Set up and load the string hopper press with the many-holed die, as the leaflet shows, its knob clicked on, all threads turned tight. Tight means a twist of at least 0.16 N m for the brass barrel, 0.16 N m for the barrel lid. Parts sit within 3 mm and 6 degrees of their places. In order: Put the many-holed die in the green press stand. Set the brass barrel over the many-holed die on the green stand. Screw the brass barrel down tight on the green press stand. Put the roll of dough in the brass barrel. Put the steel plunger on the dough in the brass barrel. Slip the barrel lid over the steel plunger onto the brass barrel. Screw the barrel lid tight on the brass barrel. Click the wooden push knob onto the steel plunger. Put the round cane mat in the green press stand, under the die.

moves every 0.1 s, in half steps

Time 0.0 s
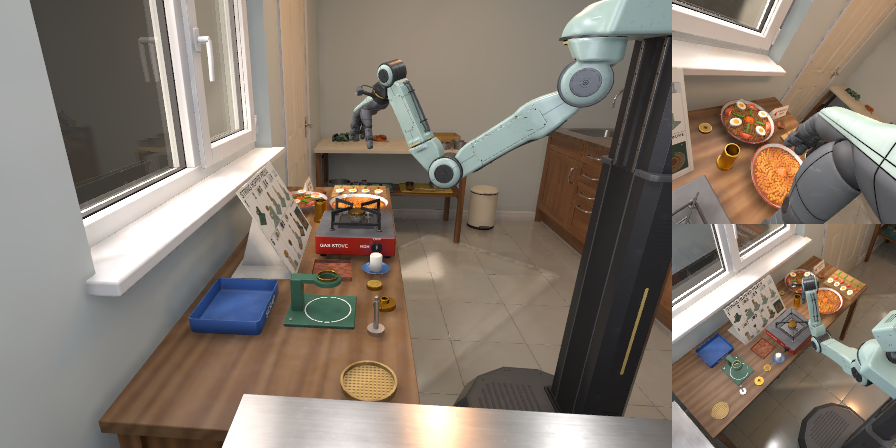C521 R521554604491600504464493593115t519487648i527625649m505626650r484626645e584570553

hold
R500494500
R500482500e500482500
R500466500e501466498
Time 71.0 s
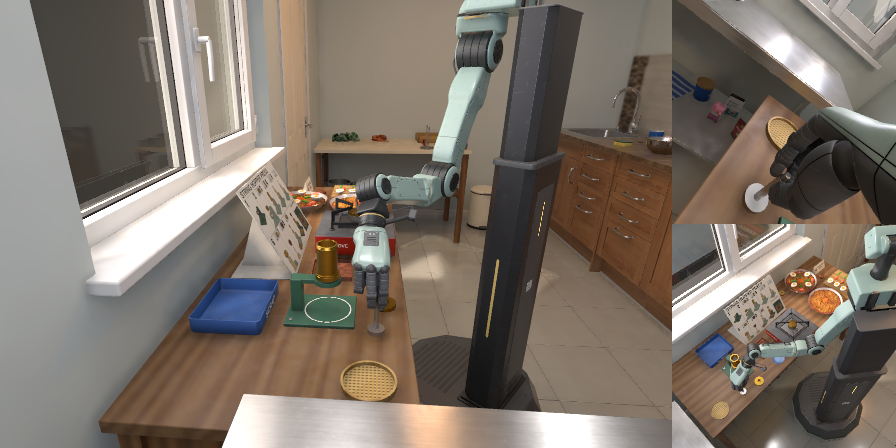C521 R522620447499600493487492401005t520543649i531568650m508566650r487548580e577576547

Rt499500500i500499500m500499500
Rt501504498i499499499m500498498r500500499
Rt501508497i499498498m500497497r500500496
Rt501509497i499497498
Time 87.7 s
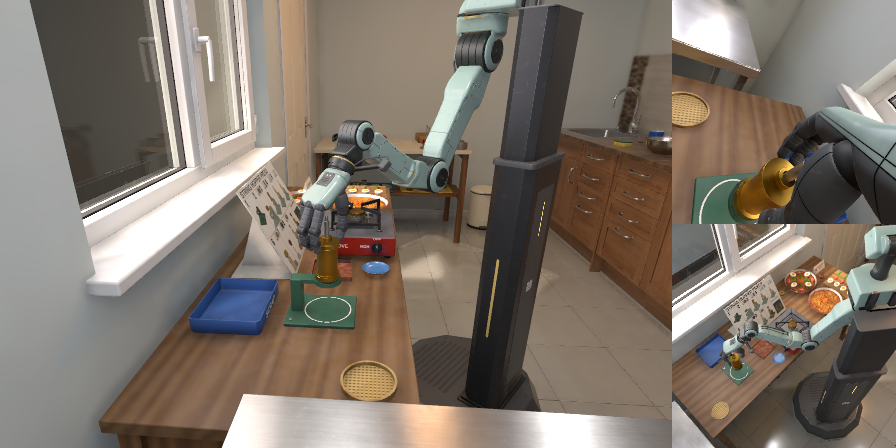C521 R493592467499600500438499421067t520513648i530599650m508599650r487548580e567571546

R500500500498426499500
R500498500498426499500
R499500502500426497500
R497498500500422497500
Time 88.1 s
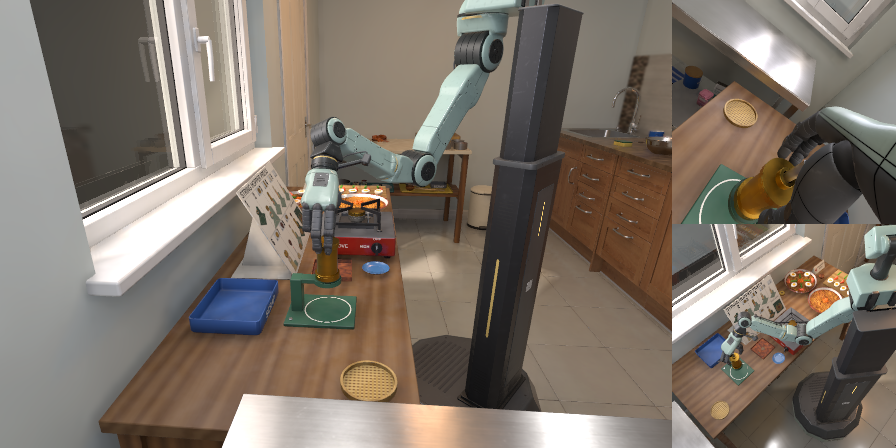C521 R493592468499600499491499400067t520513648i530599650m508599650r487548580e557565546

R498498499500418497500
R500498500500422497500
R500498500500432497500
R500498500500438500500
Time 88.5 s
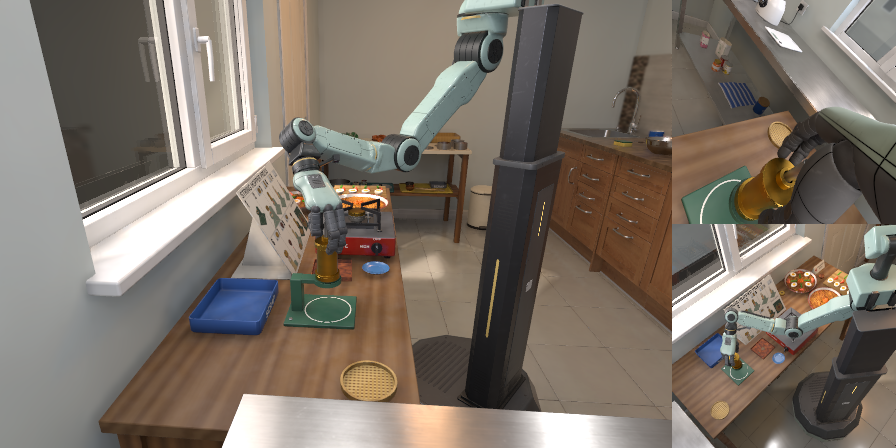C521 R493592468500600499548499412067t520513648i530599650m508599650r487548580e544552539

R500496500500440500500t500502500i500499500m500499500
R500498500500448500500t500506500i500495500m500495500
R500498500500454500500t500509500i500492500m500492500
R502500501501462498500t500505500i500490500m500494500
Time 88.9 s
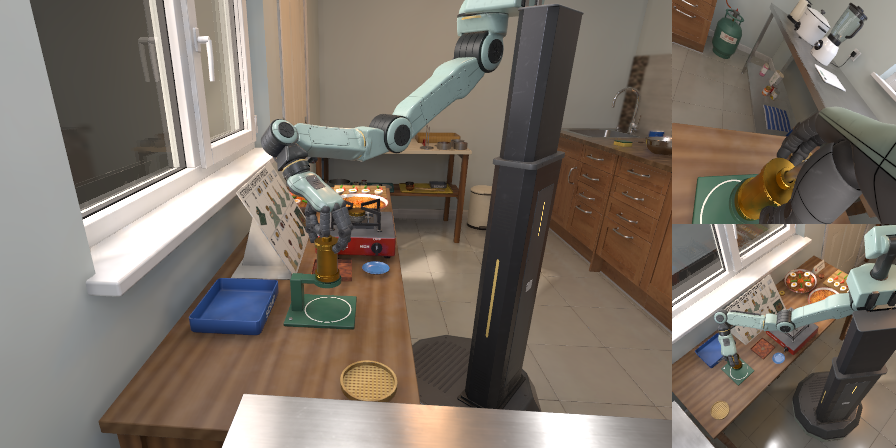C521 R493592468501600499579499439058t520518648i530595650m508594650r487548580e536537532

R500498500500480500500t500504500i500495500m500495500
Ri500499500m500499500
Rt500510499i500497499m500496499r500500497
Rt501517498i499493499m500493498r500500496
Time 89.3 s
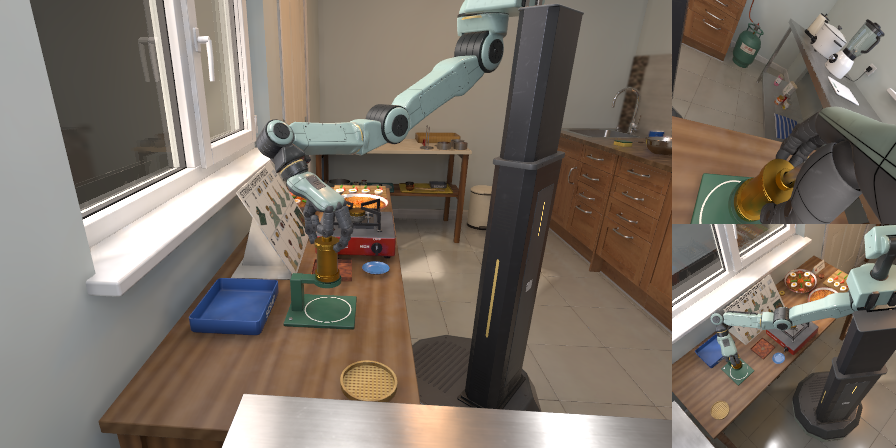C521 R493592467501600499584499446054t520520648i531592650m508592650r487548579e534532530

Rt501517498
Rt501518497i499490499m500490498r500500496
R500498500500514500500t501521496i499488498m500488497
R502498501500532500500t501522496r500500497
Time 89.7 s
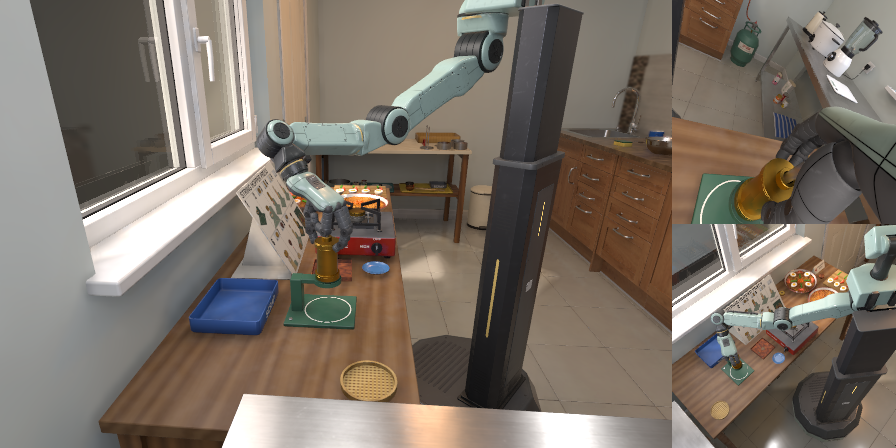C521 R493592467501600499582499443052t520521648i531592650m508592650r487548574e535534531

R502498501500544500500t501523496i499487498m500488497r500501497
R500498500500552500500r500501497
R500498500500556500500r500501497
R500500500500558500500
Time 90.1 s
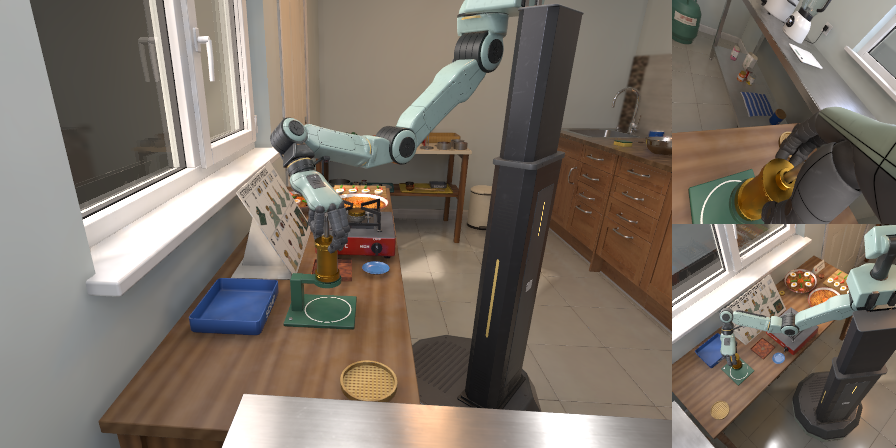C521 R493592468500600499555499416051t519521649i531591650m508592650r487549570e542549538

R500500500500566500500t502523495i499488498r500501498
R500498500499574502500
R500498500499578502500
R500500500500578500500r499502499
